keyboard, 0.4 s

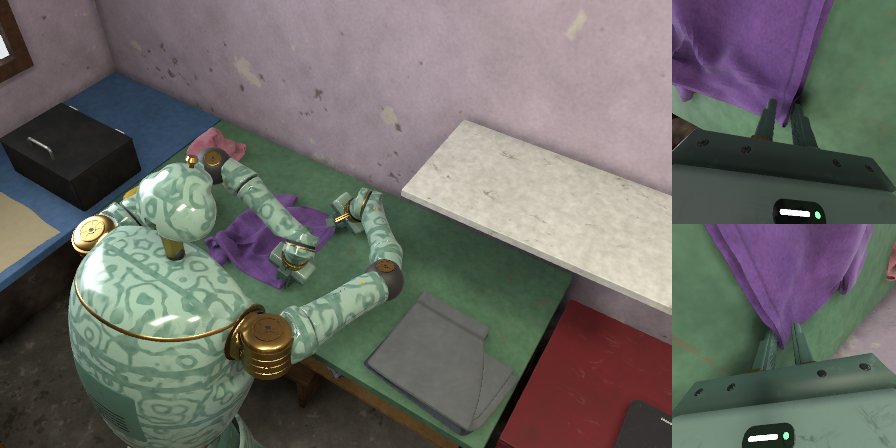R -2 1272 1238, -40 78 48, -60 -62 50, 22. L -140 1274 1025, -26 93 25, 80 35 -49, 22. Base. Camera 1296, 0 72 69, 100 0 0

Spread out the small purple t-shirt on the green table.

R> d6 r10 s6 k1 e1 l1 z6 L> d4 r12 s4 z6
